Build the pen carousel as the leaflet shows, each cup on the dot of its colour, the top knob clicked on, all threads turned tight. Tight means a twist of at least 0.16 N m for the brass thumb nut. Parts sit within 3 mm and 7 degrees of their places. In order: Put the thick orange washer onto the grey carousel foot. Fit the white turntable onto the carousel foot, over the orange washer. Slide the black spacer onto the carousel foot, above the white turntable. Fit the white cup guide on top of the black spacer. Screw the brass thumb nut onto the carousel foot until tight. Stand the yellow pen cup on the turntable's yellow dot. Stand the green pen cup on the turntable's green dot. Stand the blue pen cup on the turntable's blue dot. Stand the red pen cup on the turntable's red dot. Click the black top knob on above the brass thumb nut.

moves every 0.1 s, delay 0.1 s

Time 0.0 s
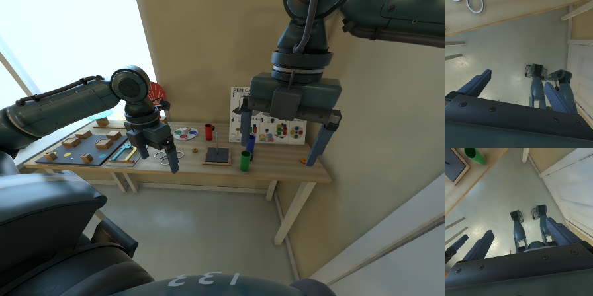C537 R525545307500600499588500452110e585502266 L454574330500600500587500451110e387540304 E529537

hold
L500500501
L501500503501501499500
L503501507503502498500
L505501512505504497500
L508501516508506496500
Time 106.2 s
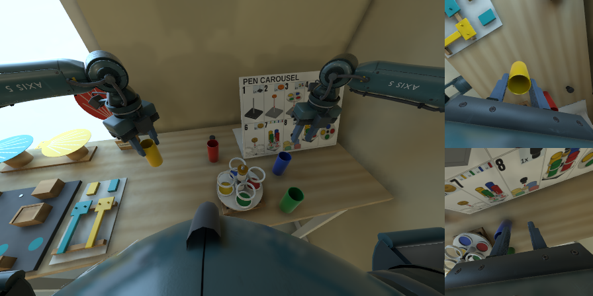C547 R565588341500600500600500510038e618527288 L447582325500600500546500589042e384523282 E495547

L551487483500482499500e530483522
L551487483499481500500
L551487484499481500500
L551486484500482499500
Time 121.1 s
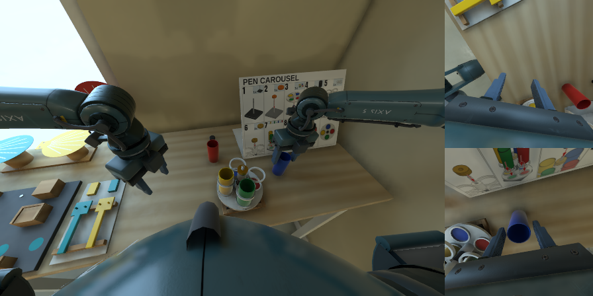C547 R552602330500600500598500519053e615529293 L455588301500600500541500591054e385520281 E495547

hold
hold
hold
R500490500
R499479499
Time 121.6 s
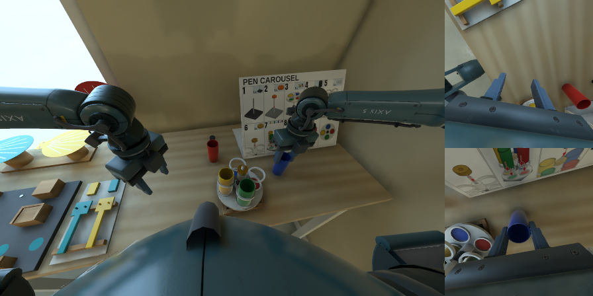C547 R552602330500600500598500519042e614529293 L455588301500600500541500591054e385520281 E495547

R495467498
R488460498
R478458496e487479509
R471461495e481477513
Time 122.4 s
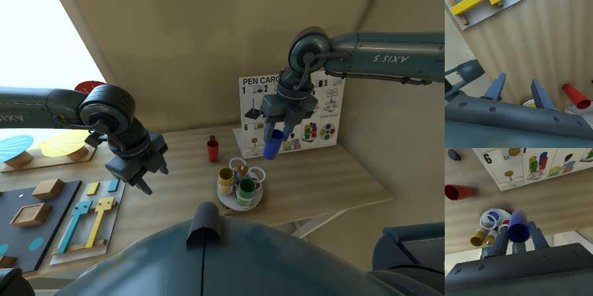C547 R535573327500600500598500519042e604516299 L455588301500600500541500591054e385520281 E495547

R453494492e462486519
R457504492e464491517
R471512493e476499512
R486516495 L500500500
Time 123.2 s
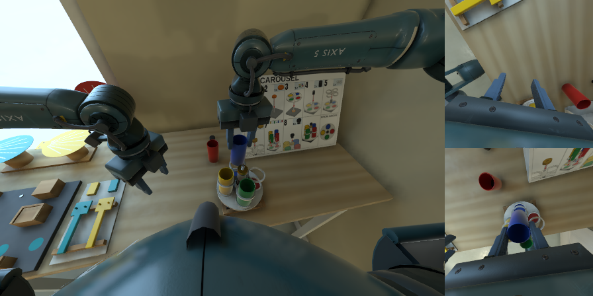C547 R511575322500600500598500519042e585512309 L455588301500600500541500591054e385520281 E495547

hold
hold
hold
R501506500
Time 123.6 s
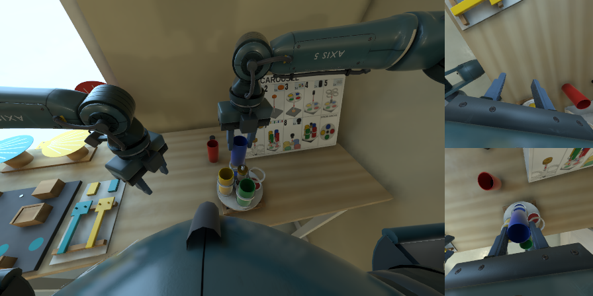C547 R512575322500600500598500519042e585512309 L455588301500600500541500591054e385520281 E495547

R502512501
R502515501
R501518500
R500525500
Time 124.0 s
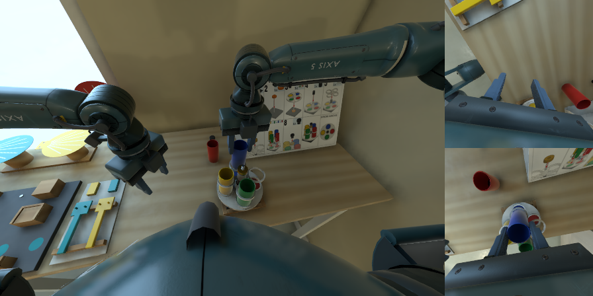C547 R512580322500600500598500519042e585514310 L455588301500600500541500591054e385520281 E495547

R500529500
R500525500
R500518500e499504502
R500512500e498501501
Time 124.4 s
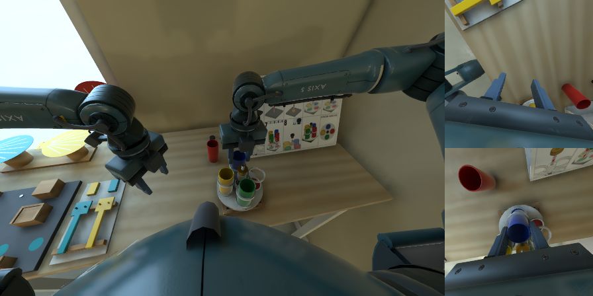C547 R512591322500600500598500519042e585520312 L455588301500600500541500591054e385520281 E495547

R500508500e499503501
R500505500
hold
hold
R500500500
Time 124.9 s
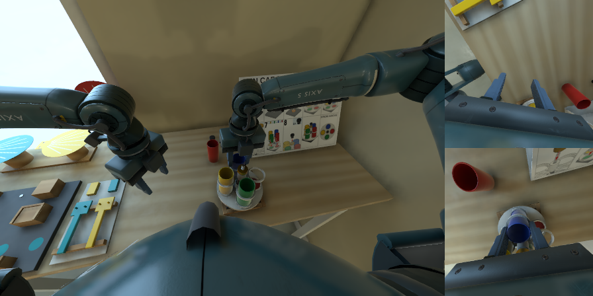C547 R512594322500600500598500519042e584520313 L455588301500600500541500591054e385520281 E495547

hold
hold
hold
R500500500500500500512
hold
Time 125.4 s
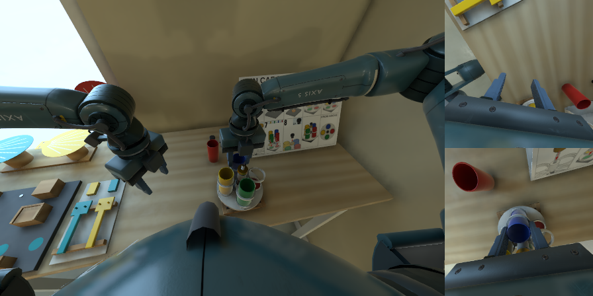C547 R512594322500600500598500519042e584520313 L455588301500600500541500591054e385520281 E495547

hold
hold
hold
hold
R500490500
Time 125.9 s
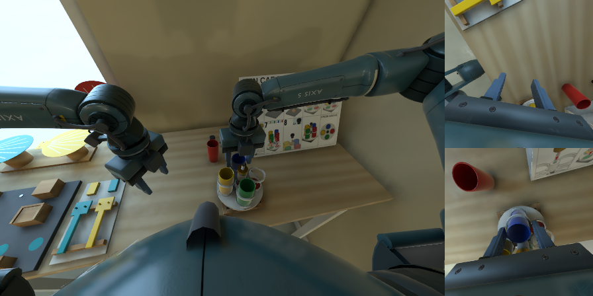C547 R512594322500600500598500519054e584520313 L455588301500600500541500591054e385520281 E495547

R499479502500501500500
R492473509500503500500
R484474517500506500503
R473481528500509500500
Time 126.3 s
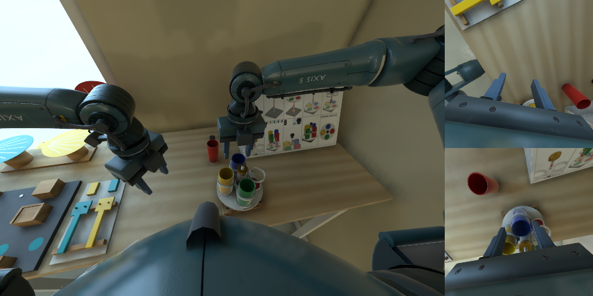C547 R510585325500600500599500516054e583517312 L455588301500600500541500591054e384520281 E495547

R466490536500512500500
R464497539500513500500
R467502536500512501500e459504508
R477512525500508501500
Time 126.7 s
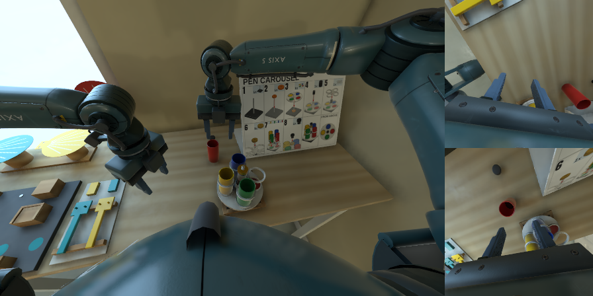C547 R496581340500600499600500498057e568517316 L455588301500600500541500591054e385520281 E495547

R489521513501504500500
R497519505
R500511501
R500505500
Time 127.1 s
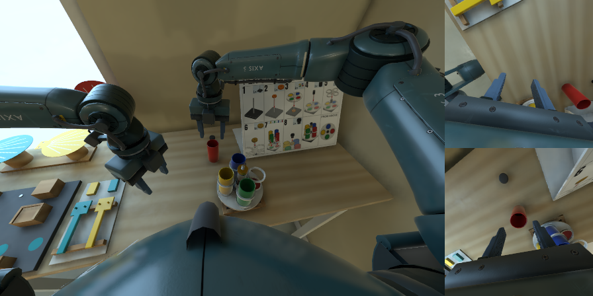C547 R491588345500600500600500493057e560520318 L455588301500600500541500591054e385520281 E495547

hold
R501501500
hold
R500500500
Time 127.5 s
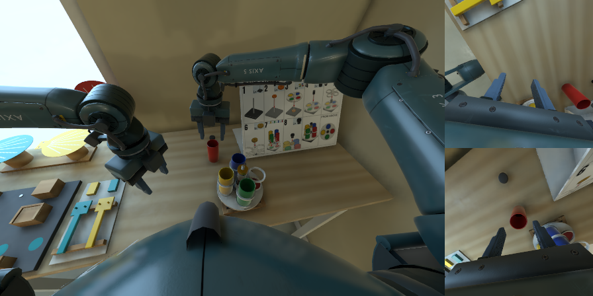C547 R491589345500600500600500493057e560521318 L455588301500600500541500591054e385520281 E495547

hold
R500501500
R500508500
R500517501
R500522501
R501523500
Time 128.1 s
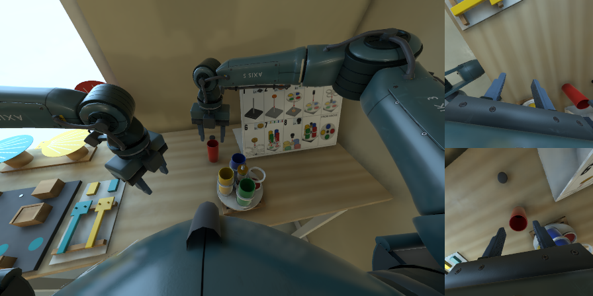C547 R491592345500600500600500493057e560523318 L455588301500600500541500591054e385520281 E495547

R501519500
R500514500
R500507501
hold
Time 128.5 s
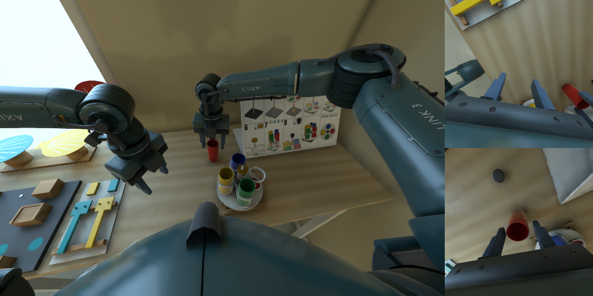C547 R491601345500600500600500493057e559527319 L455588301500600500541500591054e385520281 E495547

hold
R500500499500500500478
hold
R500500500
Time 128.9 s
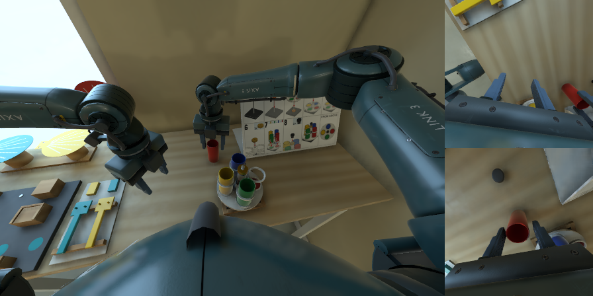C547 R491601345500600500600500493051e559527319 L455588301500600500541500591054e385520281 E495547

hold
hold
hold
hold
R500500500500500500504
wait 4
R500489500
R500476500
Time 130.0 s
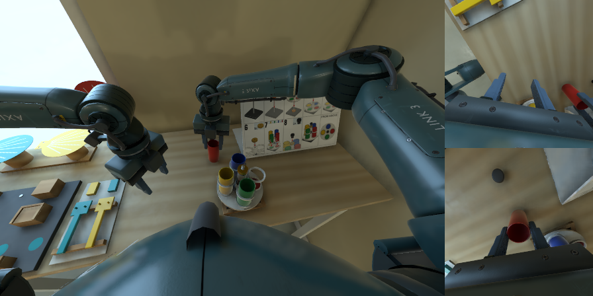C547 R491601345500600500600500493042e559527319 L455588301500600500541500591054e385520281 E495547

R500462500
R501453499500501500500
R506456498500508500500e508475493
R512465496499515500500e512478493
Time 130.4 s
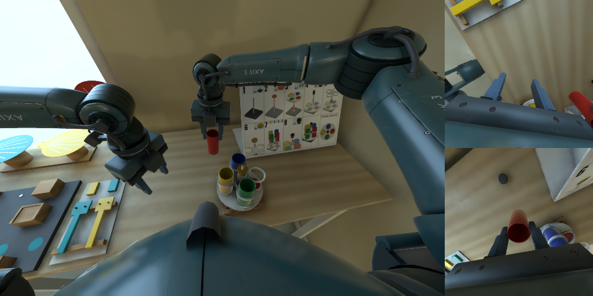C547 R492586345500600500600500492042e561520318 L455588301500600500541500591054e385520281 E495547

R515473495499518500500e515482493
R516478494500519500500
R519479492500523500500
R523478489500528500500
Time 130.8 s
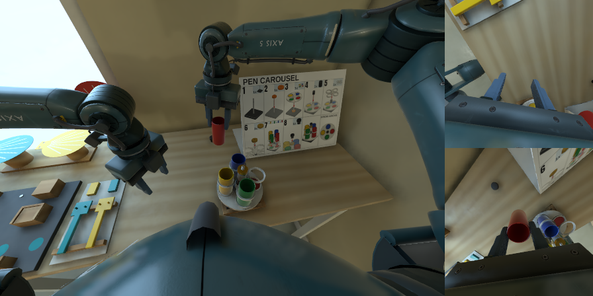C547 R498574343500600500595500467042e567512315 L455588301500600500541500591054e385520281 E495547

R527482482500531500500
R530488475499533501500
R532495468499533501500e535486480
R532501462499533500500
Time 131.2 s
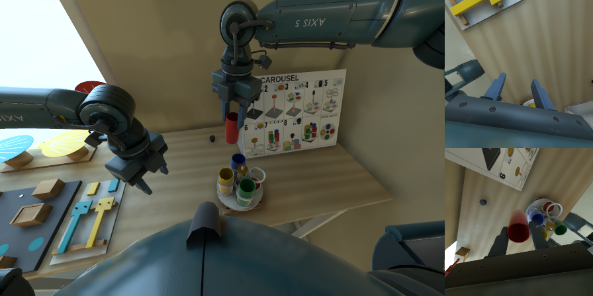C547 R509566336499600501571501429042e579506309 L455588301500600500541500591054e385520281 E495547

R531506458499532500500
R529511459499529500500
R521516469499522500500
R511519481500514500500
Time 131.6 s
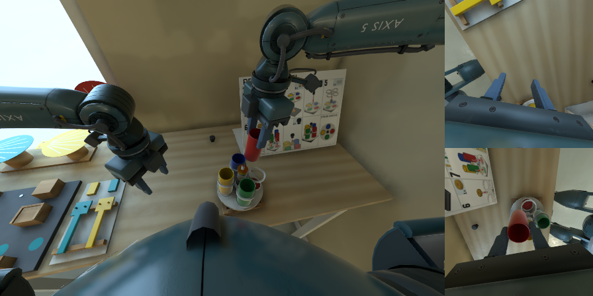C547 R522568318499600501531501405042e595502299 L455588301500600500541500591054e384520281 E495547

R503515492
R499509498
R499505500
hold
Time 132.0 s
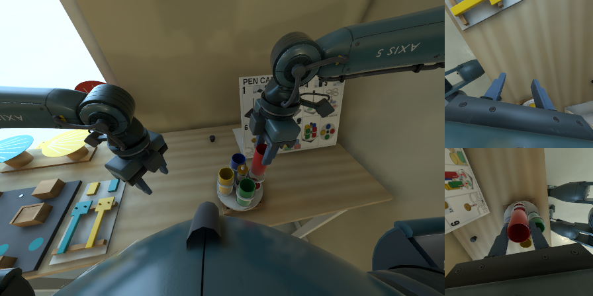C547 R525574313499600501518501402042e598504298 L455588301500600500541500591054e384520281 E495547

R500501500
hold
hold
hold
R500506499
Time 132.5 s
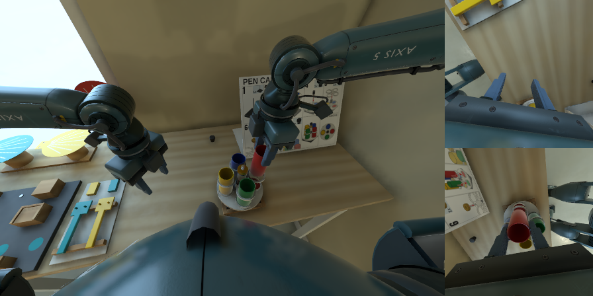C547 R525575313499600501519501402042e597504299 L455588301500600500541500591054e385520281 E495547

R501512498
R501516499e497502503
R500517500
R499523500
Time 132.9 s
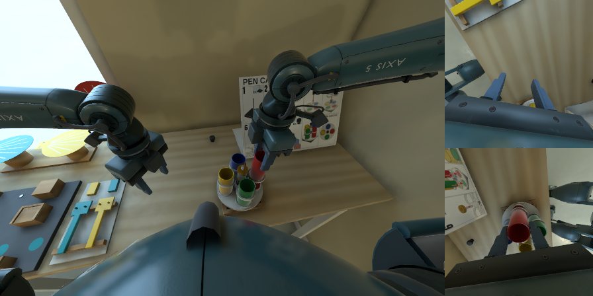C547 R525580313500600501519501402042e597506300 L455588301500600500541500591054e384520281 E495547

R499530500
R500526500
R500518500500501500500
R500512500
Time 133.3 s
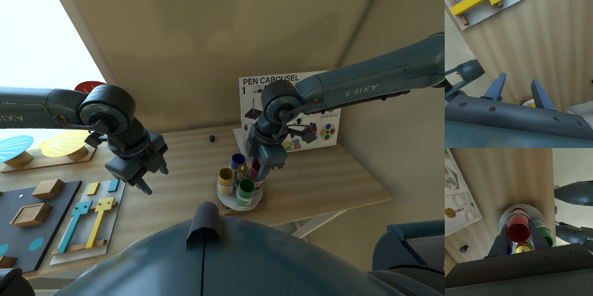C547 R525591313500600500519500402042e595510303 L455588301500600500541500591054e385520281 E495547

R500508501500500500500
R500504501
hold
hold
R500500500
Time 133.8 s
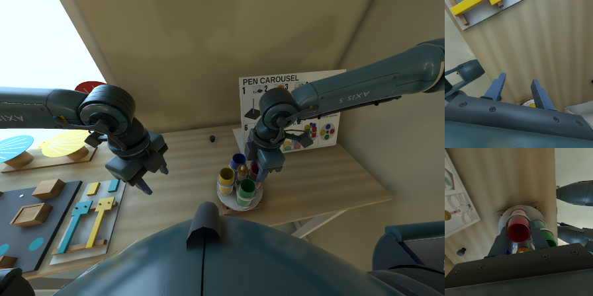C547 R525594313500600500518500402042e595512304 L455588301500600500541500591054e385520281 E495547

hold
hold
hold
R500500500500500500512
hold
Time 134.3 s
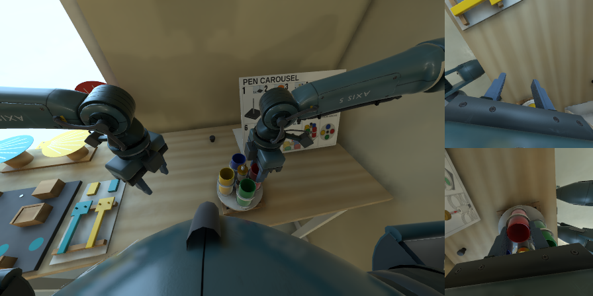C547 R525594313500600500518500402042e595512304 L455588301500600500541500591054e385520281 E495547

hold
hold
hold
hold
R500491500
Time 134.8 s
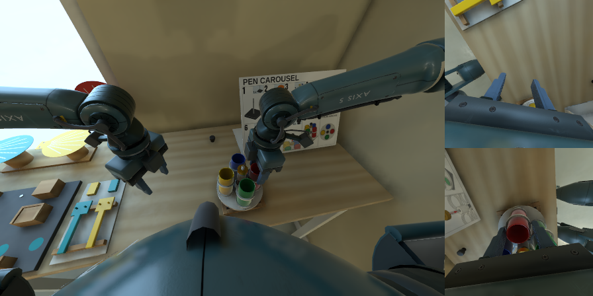C547 R525594313500600500518500402054e595512304 L455588301500600500541500591054e385520281 E495547

R499480501
R495473509
R489473518500500500495
R481480530
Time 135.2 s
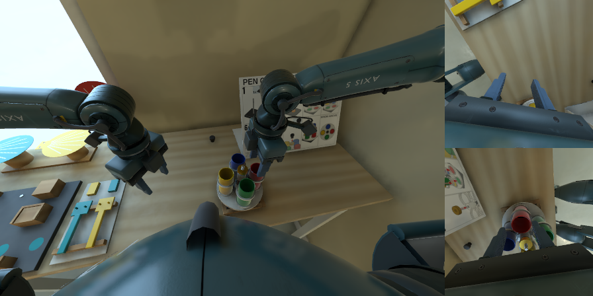C547 R523585316500600501518501402054e595509303 L455588301500600500541500591054e384520281 E495547

R475488539500500500495
R473493543e467500516
R473496544e465501515
R473501544
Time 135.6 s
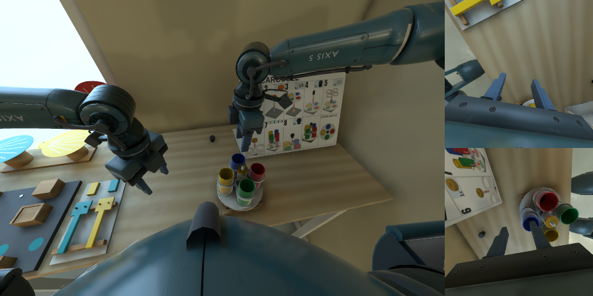C547 R513580332500600500518500402046e584508308 L455588301500600500541500591054e385520281 E495547

R473506544
R473511543
R474516542501500500497
R474520541
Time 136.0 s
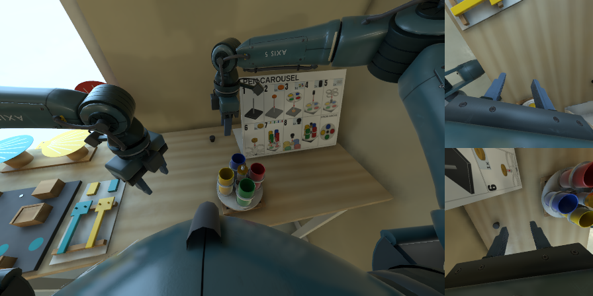C547 R501583351500600500518500402046e568513315 L455588301500600500541500591054e385520281 E495547

R475523540
R478526538
R481529534
R489529521501499500500
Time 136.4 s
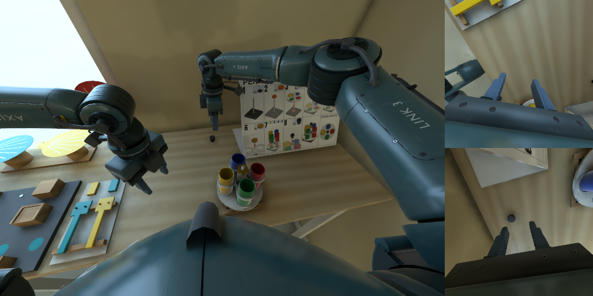C547 R491593368500600500518500402043e549525318 L455588301500600500541500591054e385520281 E495547

R497526509
R501518503501500500500
R501510501
R500505500
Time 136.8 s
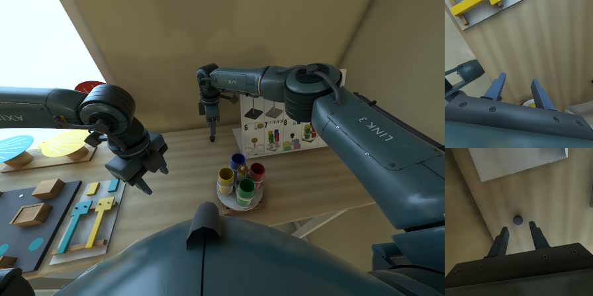C547 R489603371500600500519500402043e540534318 L455588301500600500541500591054e384520281 E495547

hold
hold
hold
R500509501
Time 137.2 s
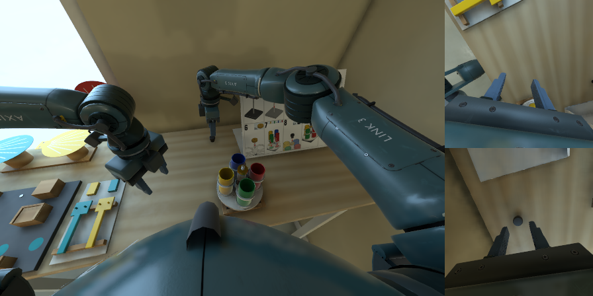C547 R489603371500600500519500402043e540534318 L455588301500600500541500591054e385520281 E495547

R499519501
R499525501
R499524501
R499520501
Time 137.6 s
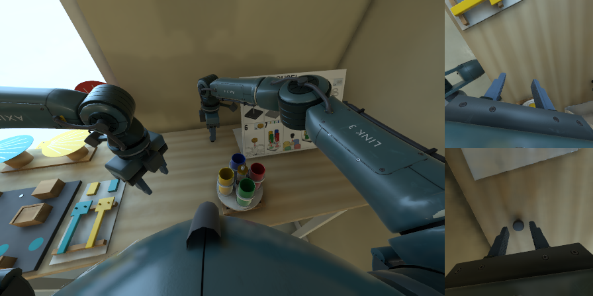C547 R489612372500600500519500402043e539538318 L455588301500600500541500591054e385520281 E495547

R500515501
R500508500
hold
hold
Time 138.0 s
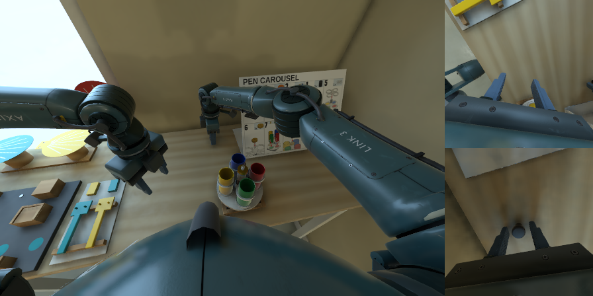C547 R489617372500600500519500402043e537543317 L455588301500600500541500591054e385520281 E495547

R500499501500500500471
hold
hold
hold
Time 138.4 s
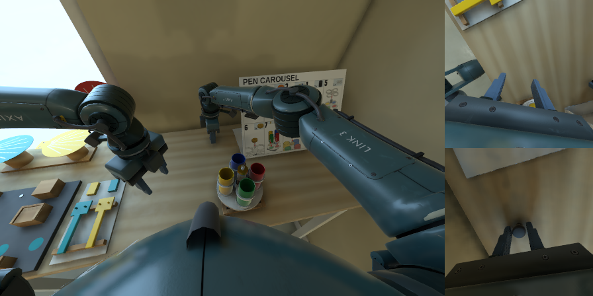C547 R489617372500600500519500402027e537543317 L455588301500600500541500591054e385520281 E495547

hold
hold
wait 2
R501491497
R503481493
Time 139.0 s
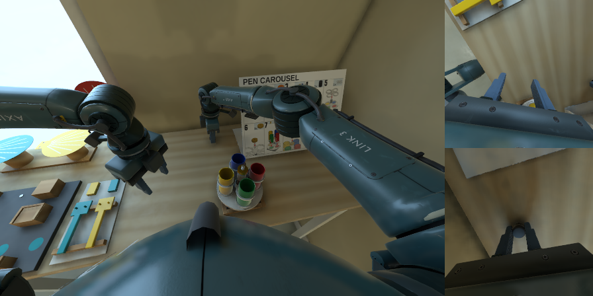C547 R489617372500600500519500402024e537543317 L455588301500600500541500591054e385520281 E495547

R508474483e529470505
R514473471
R518472463 L500500500
R519472460
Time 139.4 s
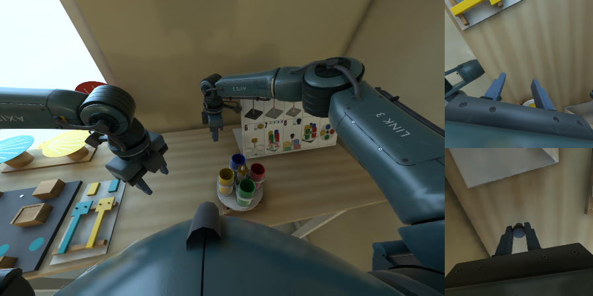C547 R493606363500600501519501402024e549532319 L455588301500600500541500591054e385520281 E495547

R519472459
R520472459
R520472459
R519472459e529474486
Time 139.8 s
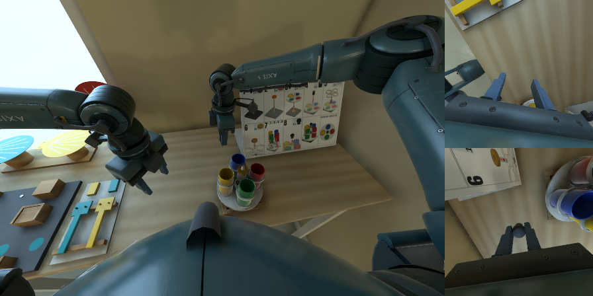C547 R502593345500600501519501402024e566518317 L455588301500600500541500591054e384520281 E495547

R519472459e528475484
R520472460e527478483
R520473460e527481482
R519475461e525484482
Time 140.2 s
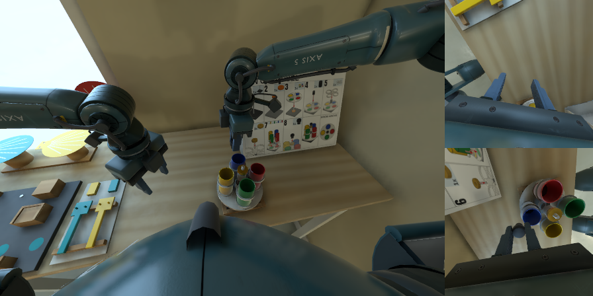C547 R510581328500600501519501402024e579508310 L455588301500600500541500591054e384520281 E495547

R515486469e519490486
R510498478
R505504489
R501505497
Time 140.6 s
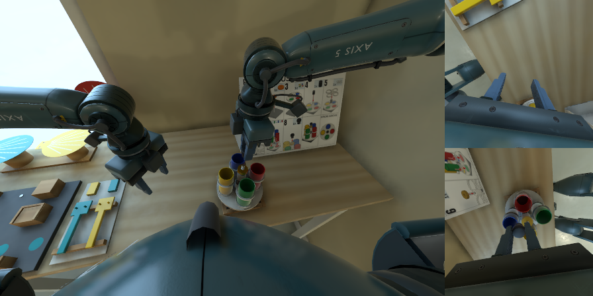C547 R516576316500600500519500402024e587503304 L455588301500600500541500591054e384520281 E495547

R500505500
hold
R500501500
hold
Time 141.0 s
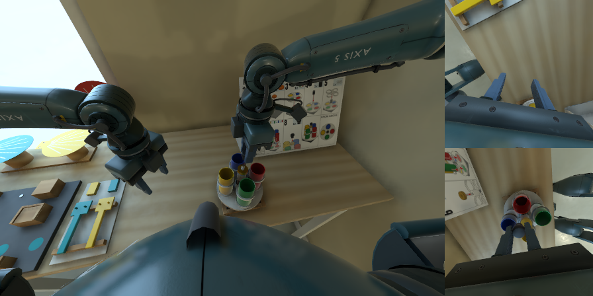C547 R516578315500600500519500402024e588503304 L455588301500600500541500591054e384520281 E495547

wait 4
R499501498
R498501495
R498501495
R498501495
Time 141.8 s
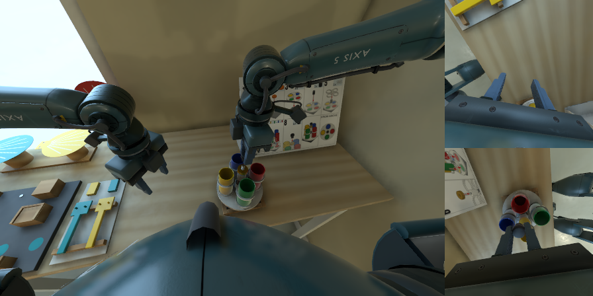C547 R515578314500600500519500402024e587503304 L455588301500600500541500591054e385520281 E495547

R498501495
R498501495
R498501495
R498502496
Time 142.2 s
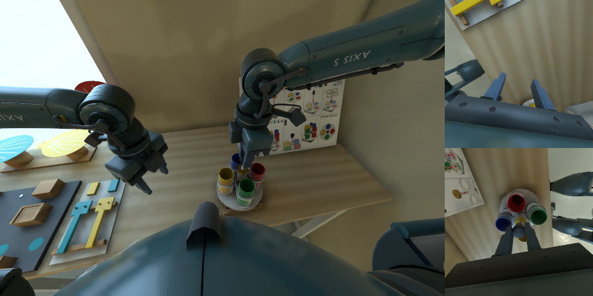C547 R515579312500600500519500402024e587503305 L455588301500600500541500591054e385520281 E495547

R499504498
R499505499
R500505500
R500505500
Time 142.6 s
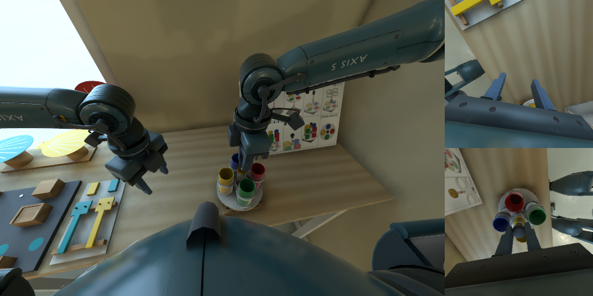C547 R514580311500600500519500402024e586503305 L455588301500600500541500591054e385520281 E495547

R500506500
R500506500
R500505500
R500505500
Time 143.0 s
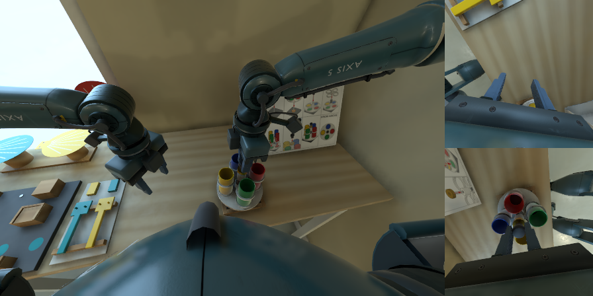C547 R514582311500600500519500402024e585504306 L455588301500600500541500591054e384520281 E495547

hold
R500500500
hold
hold
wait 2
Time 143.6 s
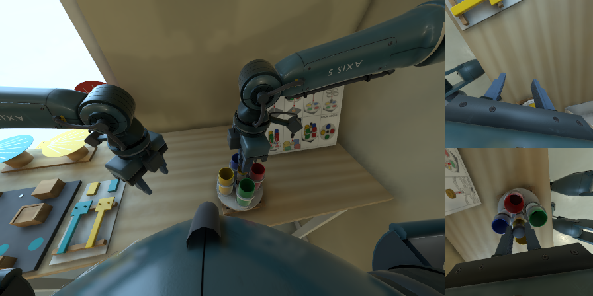C547 R514582311500600500519500402024e585504306 L455588301500600500541500591054e385520281 E495547

hold
R500503500
R500506500
R500509500
R500512500
R500513500
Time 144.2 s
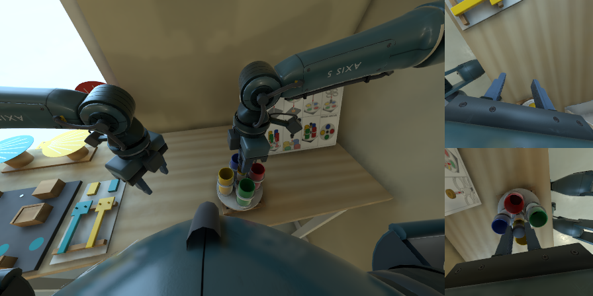C547 R514583311500600501519501402024e585505306 L455588301500600500541500591054e384520281 E495547

R500514500
hold
R500510500
R500505500
R500501500
